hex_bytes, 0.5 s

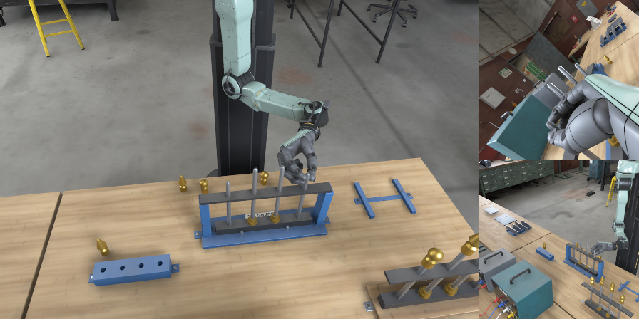R 181 661 583, 22 12 -97, -97 2 -22, 7, tips 20 43 149, 31 68 151, 9 69 150, -13 51 67. Camera 881, 1 72 70, 100 -1 0

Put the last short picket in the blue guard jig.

7D5800803800800800E437E374382981086F818806864818800800800
